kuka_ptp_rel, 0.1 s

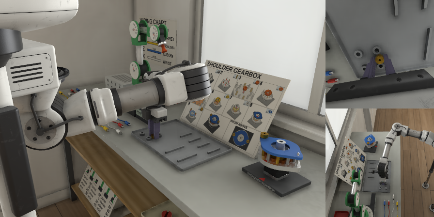R joints 31 99 -103 100 -83 75 78, 731 155 22, 0 1 -100, -18 -98 -1, 24. Torso joints 580. Base. Camera -10 -605 538, 67 65 -36, 69 -72 0

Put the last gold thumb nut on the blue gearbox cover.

PTP_REL {A1 0.08, A2 0.31, A3 0.34, A4 0.05, A5 0.35, A6 0.28, A7 -0.06}
GRIP(11.5)
